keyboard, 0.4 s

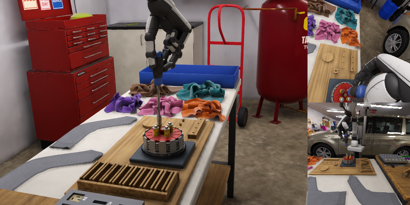R 3 204 1025, -25 95 -21, 71 32 63, 26, tips 15 43 176, 34 89 178, 9 92 178, -14 61 80, -31 59 72. Base. Camera 506, -1 30 95, 100 4 0

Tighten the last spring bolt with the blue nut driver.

> e16 x16 thumb 2 0 0 middle 0 -1 -1
